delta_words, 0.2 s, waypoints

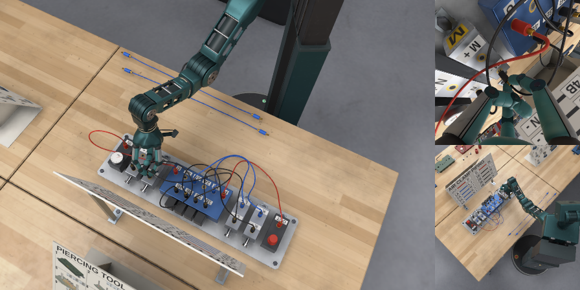R -198 1143 467, -4 73 -68, -5 -68 -73, 17, tips 0 29 104, 9 5 152, -9 5 152. Base. Camera 1233, 2 90 44, 100 -2 0

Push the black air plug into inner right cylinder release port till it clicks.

R right 1 down 3 near 1 tipaway 0 close 15t500500501i487493493m514492492 B500500500
